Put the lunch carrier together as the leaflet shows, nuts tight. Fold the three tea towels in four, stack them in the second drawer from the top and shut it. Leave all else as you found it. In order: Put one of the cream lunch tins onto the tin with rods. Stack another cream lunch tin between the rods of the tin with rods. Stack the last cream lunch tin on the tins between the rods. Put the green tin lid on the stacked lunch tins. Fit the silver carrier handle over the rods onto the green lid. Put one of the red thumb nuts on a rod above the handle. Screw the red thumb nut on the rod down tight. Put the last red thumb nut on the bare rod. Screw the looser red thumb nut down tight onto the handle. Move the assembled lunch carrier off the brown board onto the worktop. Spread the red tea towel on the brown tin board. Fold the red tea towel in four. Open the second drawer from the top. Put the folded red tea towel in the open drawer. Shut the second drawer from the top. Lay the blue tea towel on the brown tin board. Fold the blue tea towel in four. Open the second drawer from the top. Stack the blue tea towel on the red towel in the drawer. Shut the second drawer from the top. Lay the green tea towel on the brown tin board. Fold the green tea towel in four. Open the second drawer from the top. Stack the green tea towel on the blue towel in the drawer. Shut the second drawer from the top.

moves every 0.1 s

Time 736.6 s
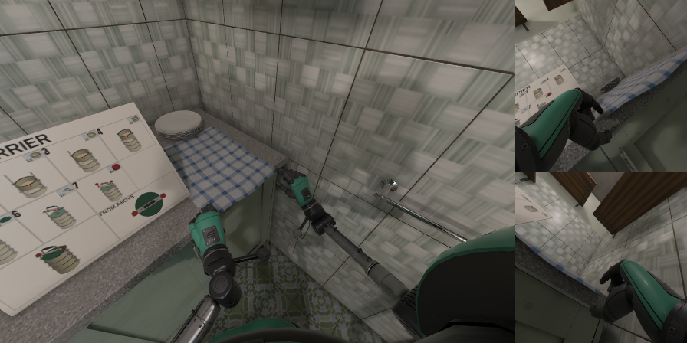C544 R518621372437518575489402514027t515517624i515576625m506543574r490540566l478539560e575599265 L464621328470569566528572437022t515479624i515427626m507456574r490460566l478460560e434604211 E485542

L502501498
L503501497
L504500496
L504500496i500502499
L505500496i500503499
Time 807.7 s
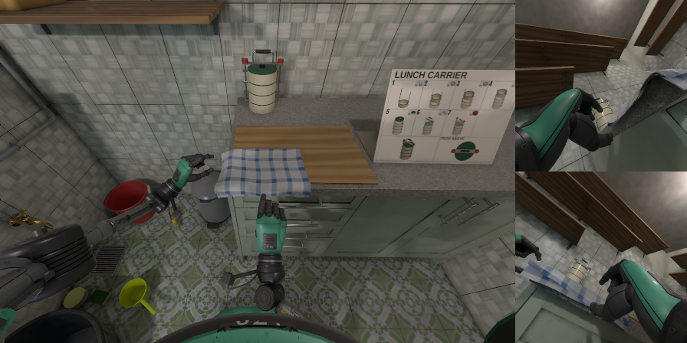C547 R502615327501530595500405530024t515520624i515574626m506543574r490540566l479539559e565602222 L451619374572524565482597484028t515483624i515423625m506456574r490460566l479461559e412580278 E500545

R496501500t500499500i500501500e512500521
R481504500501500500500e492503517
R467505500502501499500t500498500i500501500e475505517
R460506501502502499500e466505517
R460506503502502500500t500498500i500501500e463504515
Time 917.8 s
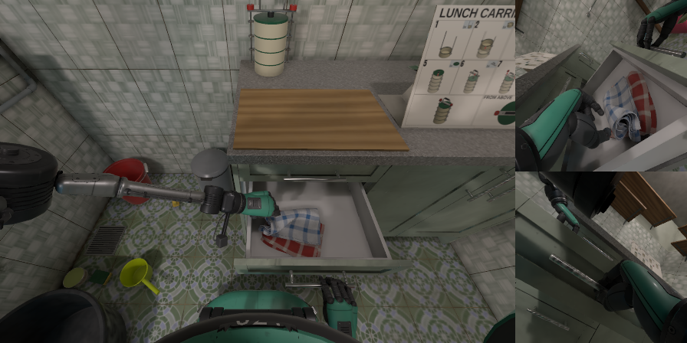C552 R547659274500553585499415553000t515545622i521552626m504546623r487548623l472558610e592585204 L505643323527593526404528503015t515474624i515432625m507457574r490460566l479461560e407553291 E500545

hold
hold
L500500500
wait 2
L500501500500498500500
L501502501500496500500
L502505502499494500500
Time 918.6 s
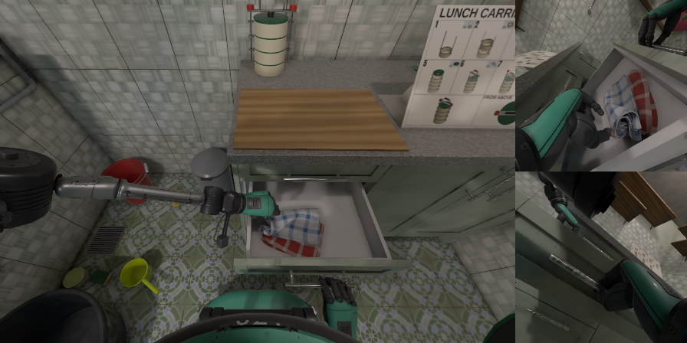C552 R547659274500553585499415553000t515545622i521552626m504546623r487548623l472558610e592585204 L505644323527593527404528500015t515474624i515432625m507457574r490460566l479461560e406555290 E500545

L503508503499491500500
L503510504499488501500
L503511505499486501500
L502511505499486500500
L501511504499488500500
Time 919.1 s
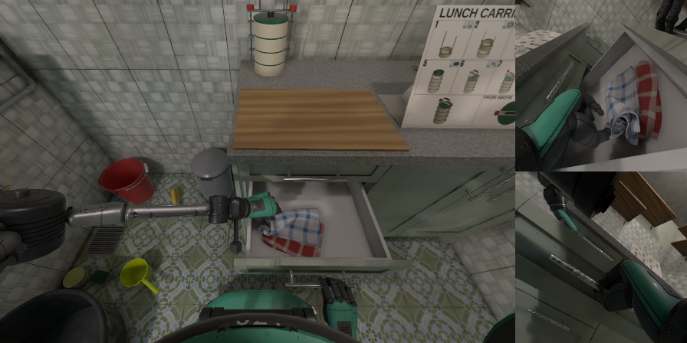C552 R547659274500553584499416553000t515545622i521552626m504546623r487548623l472558610e592585204 L506650325520594529406526479015t515474624i515432625m507457574r490460566l479461560e405570280 E500545

L501510503500493500500
L502510502
L502511501
L504510501500500500500t500501500
L505507500t500496499i500505499m500500499l500500499
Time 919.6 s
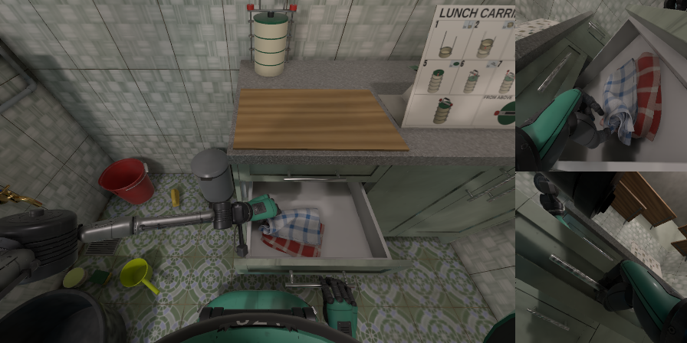C552 R547659274500553584499416553000t515545622i521552626m504546623r487548623l472558610e592585204 L506656326518594530407526473015t515475624i515432625m507457574r490460566l479461560e408576277 E500545

L507504501t500499500i499502500m499500500
Rt502528485i498475487l502497499 L508502501t500498500i500503500
L507501501t501493499i501506498m500500498r500499498l500499499
L505500501t501488497i502512496m500500497r500500497l501500497
Lt501491498i501509498
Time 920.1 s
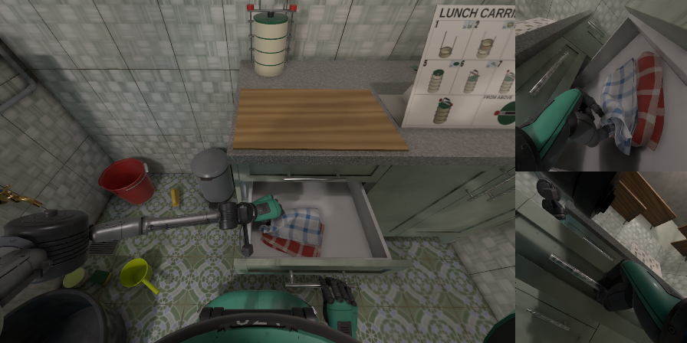C552 R547659274500553585499415553000t515545622i521552626m504546623r487548623l473558610e592585204 L509657327517594530407526473004t516467623i516440623m506457572r490460564l479461558e411577277 E500545

Lt500497500i500503500m500500497r500500497l501500497
Rl501498499 Lt500500501m500500497r500500497
Lt500495499i500504499m500500497l500500498
L500500499t501493498i501506498m500500497r500500497l500500498
Lt501492498i501507498m500500497l500500498
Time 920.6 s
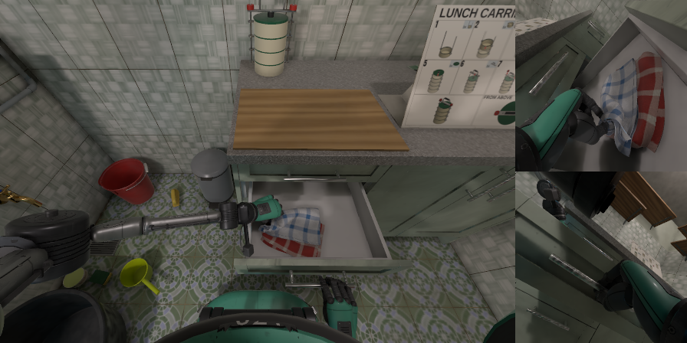C552 R547659274500553584499416553000t515545622i521552626m504546623r487548623l473559610e592585204 L510657327517594530407526473000t516462622i517445623m506457567r490460560l479461554e411578277 E500545

L499500499m500500497r500499497l500499498
L498500499i501507498m500500497l500499498
L498500499t500492498i501508498
L498499499m500499498r499499499l500499499
Lt500491497i501508497
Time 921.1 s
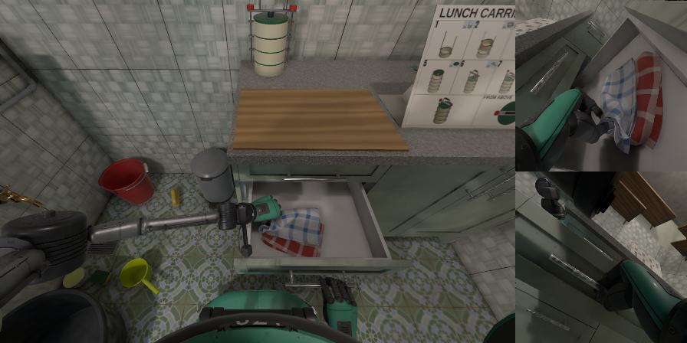C552 R547659274500553584499416553000t515545622i521552626m504546623r487548623l473559610e592585204 L509657327518594530407526473000t516462623i516445624m506456564r490459557l478459552e411577277 E500545

Lt501490497i502509497m500499499r499499499l500499499
Rl501499500 Lm500499499r500499499l500499499
hold
Li501510497r500498499
Li501510496
Lt500490496i501511496
Lt501489496
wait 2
L500499500
L500498501501500500500
L501497502502501500500
L501497503502501500500
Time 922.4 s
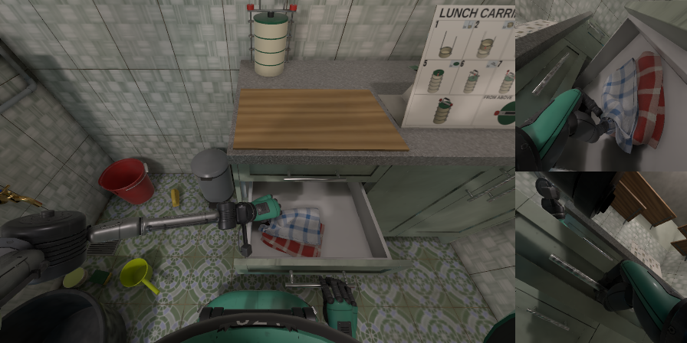C552 R547659274500553585500415553000t515545622i521552626m504546623r487548623l473559610e592585204 L509656327518593531407526474000t516462623i516446624m506455562r490457556l478458551e410577277 E500545

L502496505503501500500
L502495506503501500500
L503495505503501500500
L503496506503502500500
L503498507503502500500
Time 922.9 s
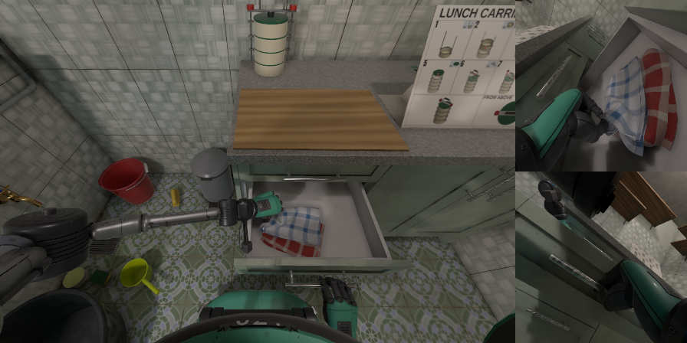C552 R547659274500553585500415553000t515545622i521552626m504546623r487548623l473559610e592585204 L510654331519591536406528478000t516462623i516446624m506455562r490457556l478458551e411577278 E500545

L503499508503502501500
L503501507503503501500
L504501507
L504501507502502500500
L504502506502502500500
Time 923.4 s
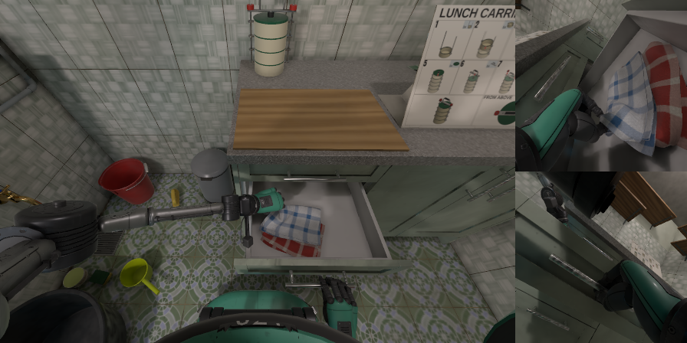C552 R547659273500553584500416553000t515545622i521552626m504546623r487548623l473559610e592585204 L512655335520590539405528483000t516462623i516446624m506455562r490457556l478458551e414576281 E500545

L502502506502502501500
L503500505502502500500
L502500503
L501500501
hold
Rl500498499
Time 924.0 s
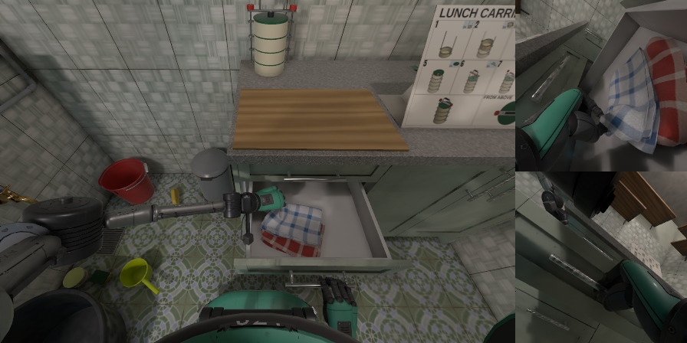C552 R547659274500553584500416553000t515545622i521552626m504546623r487548623l472559610e592585204 L513655337520589540405528486000t516462623i516446624m506455562r490457556l478458551e416575282 E500545

L500500500
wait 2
L500500499500501501500
L499501499
L498501499499502501500
L496502499498502501500
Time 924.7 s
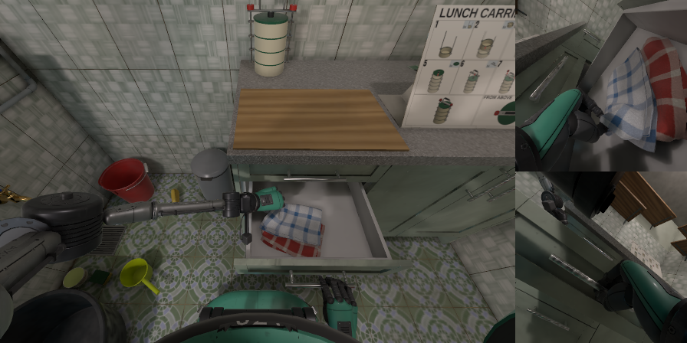C552 R547659274500553584500415553000t515545622i521552626m504546623r487548623l472559610e592585204 L512656337520590539404527488000t516462623i516446624m506455562r490457556l478458551e417574284 E500545

L495503499498503502500
L494504498498504503500
L494502498497504502500
L495502499497503502500
L497502499
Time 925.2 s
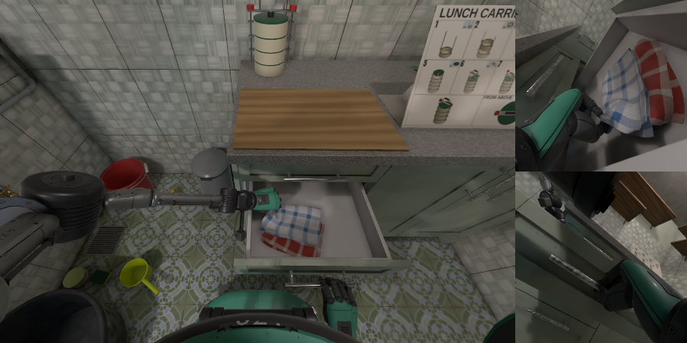C552 R547659274500553584499416553000t515545622i521552626m504546623r487548623l472559610e592585204 L509657336519592535403523492000t516462623i516446624m506455562r490457556l478458551e418567289 E500545

L498501499499501501500
hold
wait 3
Lt500493498i501506498m500500502r500501502l500501501
Lt499500500i500499500m500501507r500502505l501502505
Lt499505501i499494501m500503508r500504507l501503506
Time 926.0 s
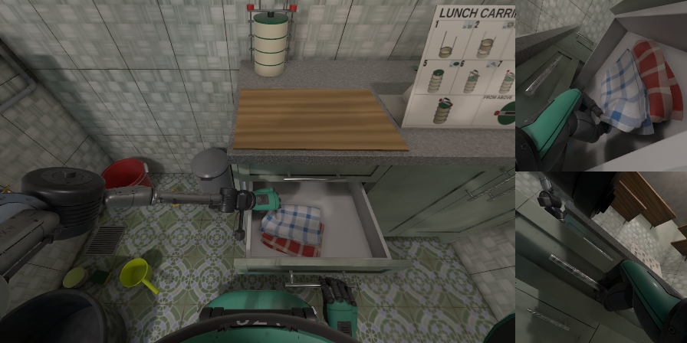C552 R547659274500553584500416553000t515545622i521552626m504546623r487548623l472559610e592585204 L509657336519592534403522493000t516462623i516445624m506455563r490457557l478459551e418566290 E500545

Lt499506501i499493501m500501508r500502508l501501505
Lt500506501i499494501m500500505
Lm500499503l500500502
L498500500t500505500i499496500m500500502l500500502
L496499500t500502500i500498500r500500501
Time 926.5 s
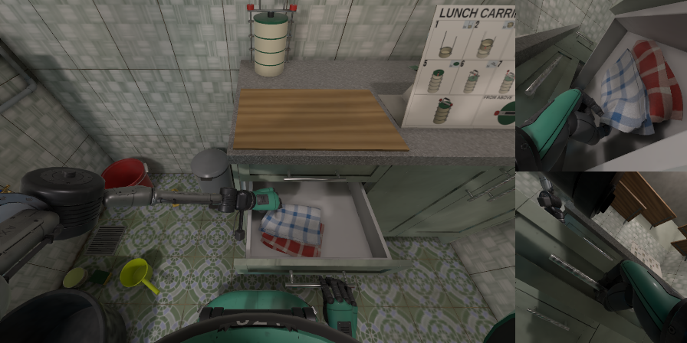C552 R547659274500553584500416553000t515545622i521552626m504546623r487548623l472559610e592585204 L508658336519592534403522493007t515469624i515437626m506457573r490460565l478461558e418566290 E500545

L493497500t500505500i500495500l500500502
L492495500t500504500
L494495498
L496495497
L496492496499500500500
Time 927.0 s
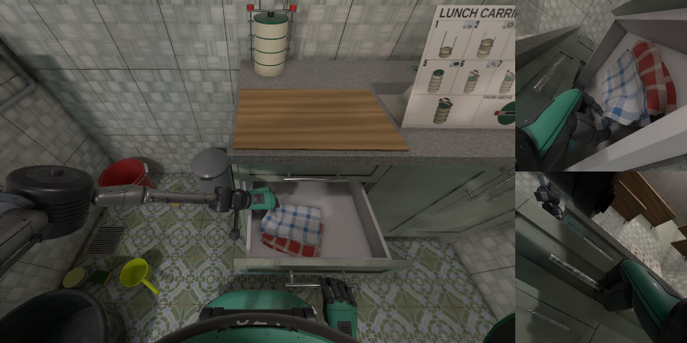C552 R547659274500553584499416553000t515545622i521552626m504546623r487548623l472559610e592585204 L505655336519592534403522493014t515474624i515433626m507457574r490460566l478461560e414564290 E500545

L495488495498501500500
L493485493497500500500
L493483490497499499500
L493483488497499499500
L494482488497498498500
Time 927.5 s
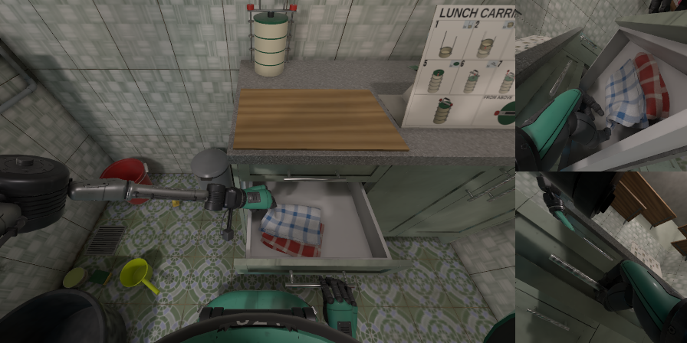C552 R547659274500553585499415553000t515545622i521552626m504546623r487548623l472559610e592585204 L502648331520593530403523491014t515474624i515433626m507457574r490460566l478461560e408557290 E500545

L494483488497498498500
L494483488498498498500
L494483488498498498500
L494483488498497499500
L495484490498497499500
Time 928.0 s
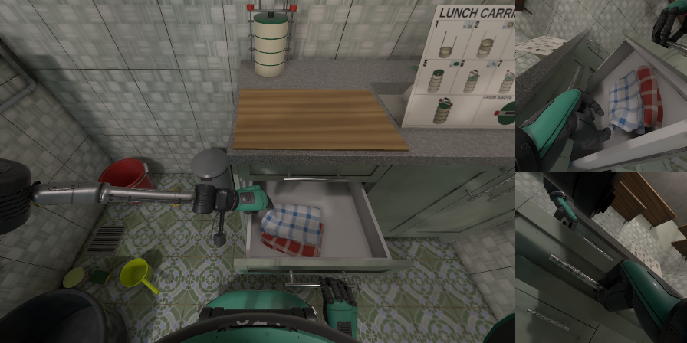C552 R547659274500553585499415553000t515545622i521552626m504546623r487548623l472559610e592585204 L499638325522594527405526485014t515474624i515433626m507457574r490460566l478461560e399554285 E500545

L496488491498498499500
L497491494
Ri497474486l501499500 L498494496499500499500
hold
hold
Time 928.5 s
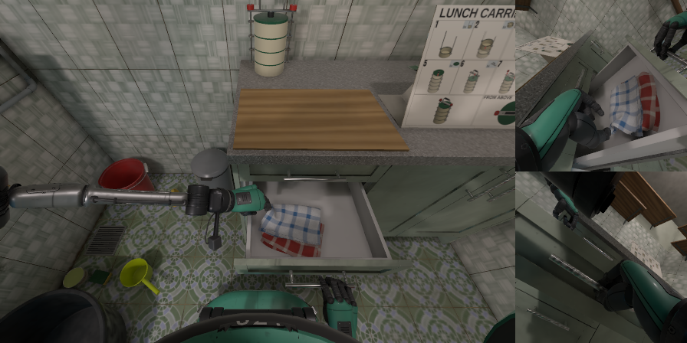C552 R547659274500553585500415553000t515545622i522551626m504546623r487548623l473559610e592585204 L497634322523594525405528483014t515474624i515433626m507457574r490460566l478461560e396552283 E500545

hold
hold
L499497499500499499500
L496494498500497498500
L492490496500495496500
L488486494500493494500
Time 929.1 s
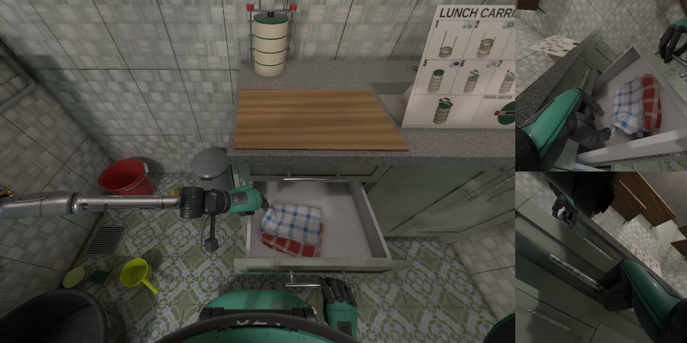C552 R547659273500553584500416553000t515545622i522551626m504546623r487548623l473559610e592585204 L495631321526593526408532478014t515474624i515433626m507457574r490460566l478461560e392554279 E500545

L484481493500491492500
L481478493500489491500
L478476493500489490500
L476475492500489490500
L475476493500489490500
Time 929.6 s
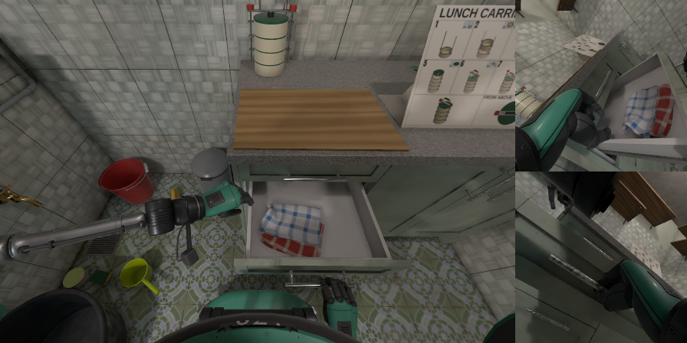C552 R547659274500553584500416553000t515545622i522551626m504546623r487548623l473559610e592585204 L485621317534589531419545463014t515474624i515433626m507457574r490460566l478461560e380558257 E500545

L477479495501489491500
L482485497503489493500
L487489498505490494500e500514460
L489491498506490494500t500501500i499499500e504517459
L488491498507489493500e510521453
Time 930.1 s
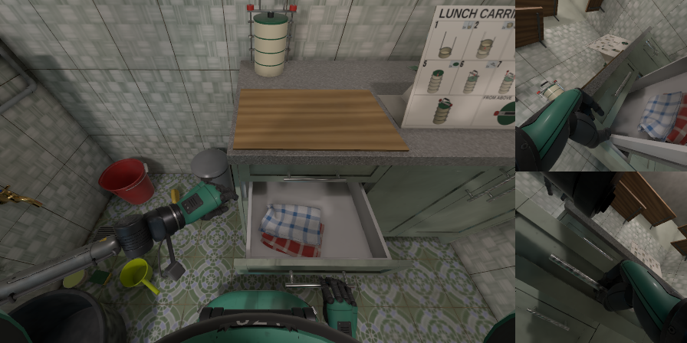C552 R547659274500553585500415553000t515545622i522551626m504546623r487548623l473559610e592585204 L475612315539580545435559452015t515474624i515432626m507457574r490460566l478461560e377563235 E500545

L485491499507488493500i500499500e516524447
L483489499507488493500e522523445
L482489499507488494500e528521445
L481489499507488494500e533519447
L481488499507488494500
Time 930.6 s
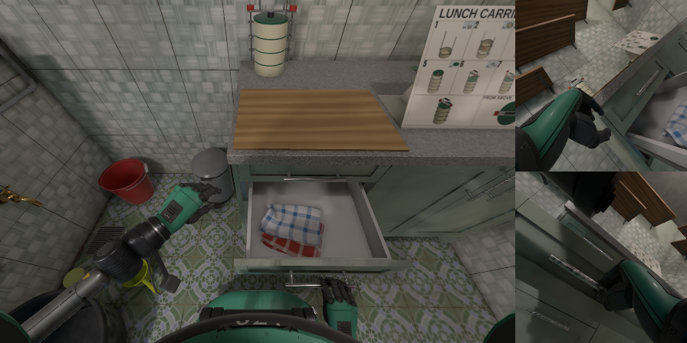C552 R547659274500553585500415553000t515545622i522551626m504546623r487548623l473559610e592585204 L466606314537569562454572448016t515475624i515432626m507457574r490460566l478461560e389573207 E500545

L481489499507488493500
L482488498507488493500
L483488498507488494500
L483488499507488494500
Ri497474486r501497499 L482488499506489493500
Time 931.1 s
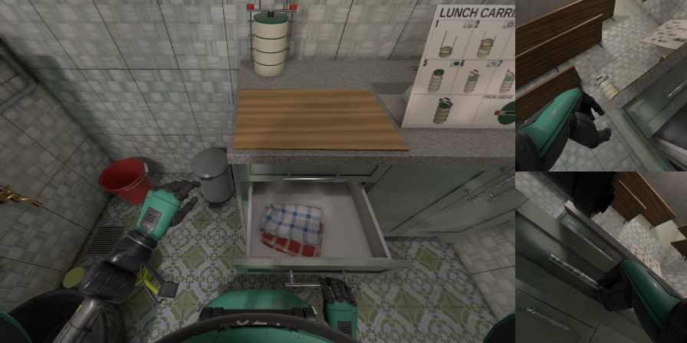C552 R547659274500553585500415553000t515545622i522551626m504546623r487548623l473559610e592585204 L456599314530556578474583450016t515475624i515432626m507457574r490460566l478461560e412579186 E500545

L483489498506490494500t500501500i499499500
L485490498506490495500
L489493499505492496500i500499500
L494495500503495497500
L497497500
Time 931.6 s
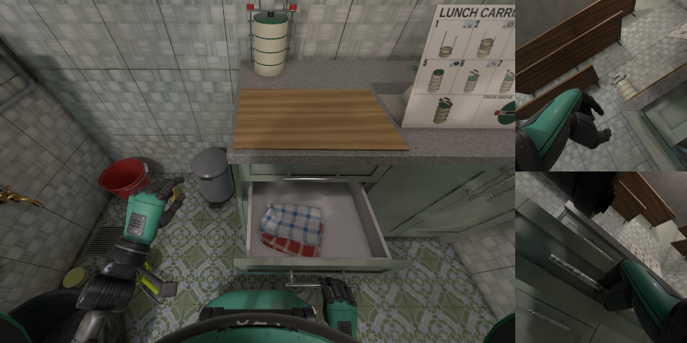C552 R547659274500553585500415553000t515545622i521552626m504546623r488548623l473559610e592585204 L450595314523547585488588454017t515476624i515431626m507457574r490460566l478461560e430581180 E500545

hold
hold
hold
R502499503
R502499508
R502499516
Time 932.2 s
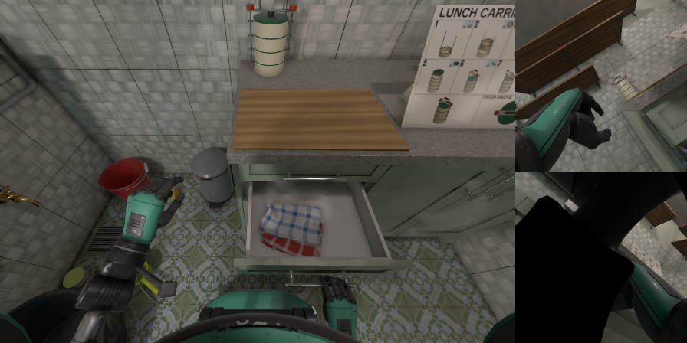C552 R547659275500554584499416554000t514545622i521550625m504547623r488546622l473558610e592585205 L450595314523547585488588454017t515476624i515431626m507457574r490460566l478461560e430581180 E500545

R501499524t505525487i498478489r500496497l500498499
R500498533i498479489l500498499
R500498537
R500498538t505526486i498477488m501496498r500502501
R500498538
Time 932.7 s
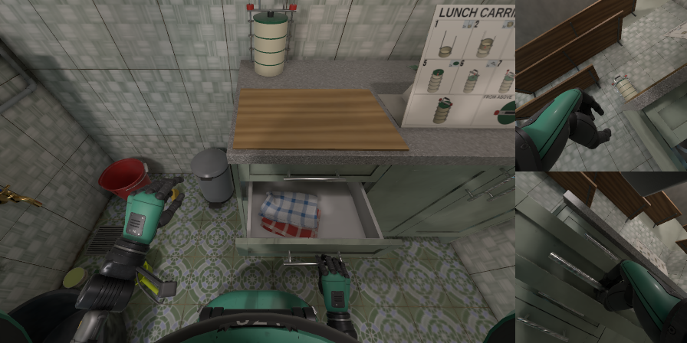C552 R547659291500553585499415553000t514545622i521550625m504547623r488544620l472556609e591588211 L450595314523547585488588454017t515476624i515431626m507457574r490460566l478461560e430581180 E500545

R500498537
R500498537r501498499l502500500
R500498537
R500498538t505525487i498478488l500499500e493507513
R499498537l499500500
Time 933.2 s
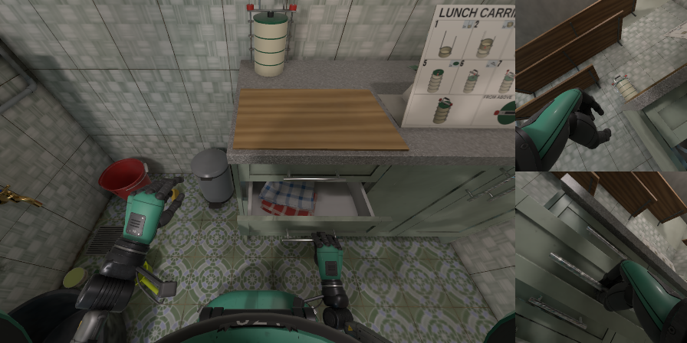C552 R547659309500553585499415553000t514545622i521550625m504547623r489544620l473556609e589591218 L450595314523547585488588454017t515476624i515431626m507457574r490460566l478461560e430581180 E500545

R499497537t505526487i498477488r499502501
R499497537t505526486r499501501l501500500
R499497537t505525487i498478489r500499499l500499500
R499497537
R499497537
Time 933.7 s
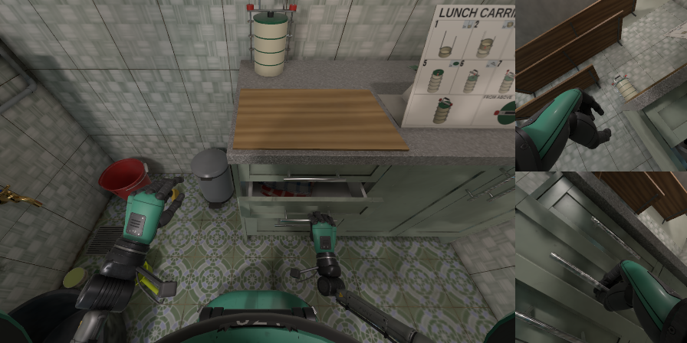C552 R547659326500553585499415553000t514545622i521550625m504547623r488543620l473556609e585595227 L450595314523547585488588454017t515476624i515431626m507457574r490460566l478461560e430581180 E500545

R499497535
R499497532
R499497525r500501500
R499497517t506526487
R499497512
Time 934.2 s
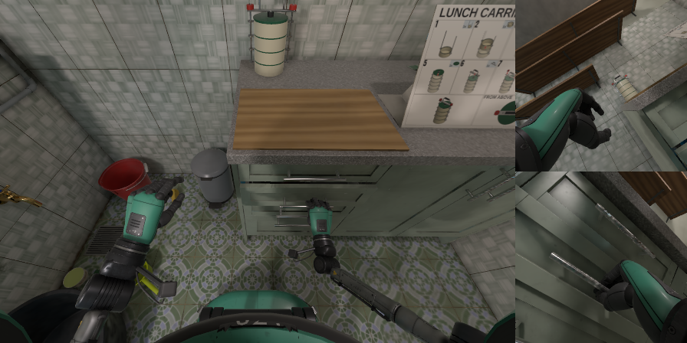C552 R547659340500553585500415553000t514545622i521550625m504547623r489544619l473555609e581596236 L450595314523547585488588454017t515476624i515431626m507457574r490460566l478461560e430581180 E500545

R499497510
R499497508
R499497505
hold
Rt506526486
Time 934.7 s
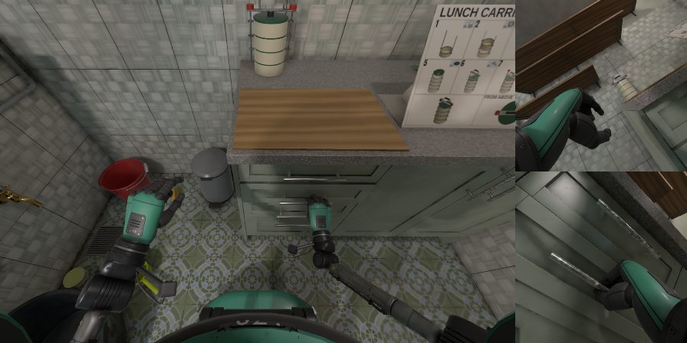C552 R547659343500553585500415553000t514545622i521550625m504547623r489544619l473555609e580597238 L450595313523547585488588454017t515476624i515431626m507457574r490460566l478461560e430581180 E500545

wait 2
Rt503514494i499488495m500498499
Rt500500501i500499500m500499500
Rt500499500i500501500m500501500r500501500l500501500
Rt500499500i499501500m500502500r500502500l500502500
Rt499499499i500504501m500504500r500503500l500503500
Rt499499499i500503500m500504500r500504500l500504500
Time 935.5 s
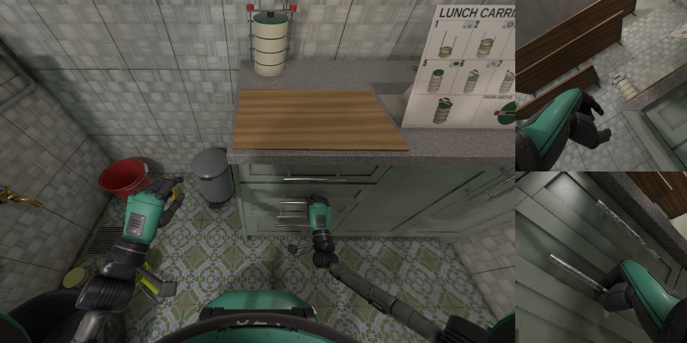C552 R547659343500553585500415553000t515541623i521552626m504548623r489546619l473557609e581597238 L450595314523547585488588454017t515476624i515431626m507457574r490460566l478461560e430581180 E500545

Rt500493500i500506498m500509501r500508500l500506500
Rt500490501i500510499m500509502r500509501l500504500
Rt500492502i500514498m500508502r499510502
Rt501497501i500508499r499508502l500501500
Rt501496500i500504500m500507500r499510501l500505500
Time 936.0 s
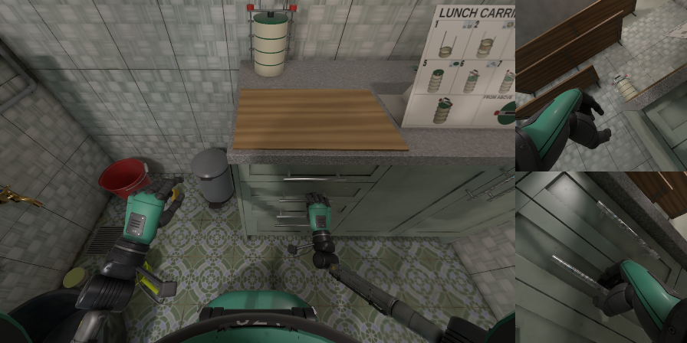C552 R547659342500553585500415553014t514532624i521565625m504559625r488558621l472562609e581597238 L450595314523547585488588454017t515476624i515431626m507457574r490460566l478461560e430581180 E500545

Rt501495500i500501500m500507500r500509501l500506500
Rt500495500i500501501r500506500
hold
Rt500495500i500505500m500505500r500505500l500505500
Rt500493500i500506500m500507500r500506500l500507500
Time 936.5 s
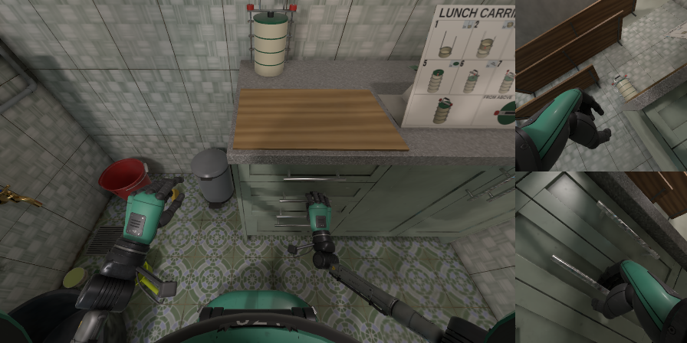C552 R547659342500553585500415553024t515527624i521567625m504567625r488568622l472569609e581597238 L450595314523547585488588454017t515476624i515431626m507457574r490460566l478461560e430581180 E500545

Rm500506500
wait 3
Rt500498500i500502500m500502500r500502500l500502500
hold
R500499499
R500498498
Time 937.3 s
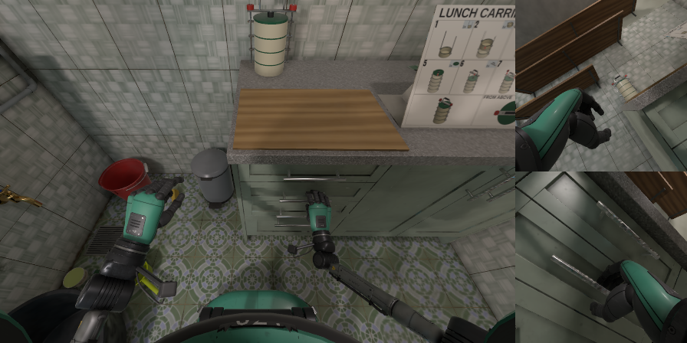C552 R547659342500553585500415553039t515520624i521574625m504574625r488574622l472577609e581597238 L450595314523547585488588454017t515476624i515431626m507457574r490460566l478461560e430581180 E500545

R500496495
R500494491
R500492487
R501490484
R501488483
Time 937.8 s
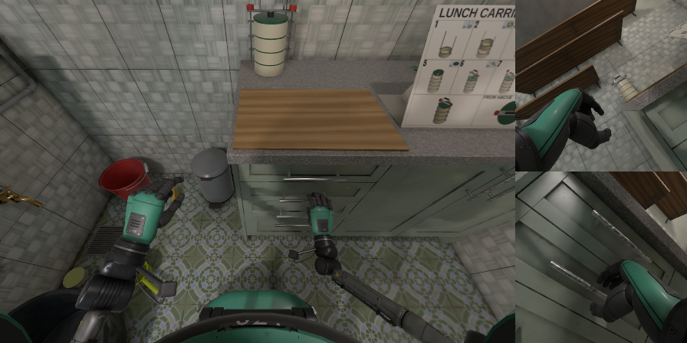C552 R547656338500553585500415553039t515520624i521574625m504574625r488575622l472577609e585595233 L450595314523547585488588454017t515476624i515431626m507457574r490460566l478461560e430581180 E500545

R501488484
R503485483499499500500m500499500l500499500
R506480480496497500500
R508475478495496500500t500503500i500499500r500499500
R509472477494496500500t501507499i500496499
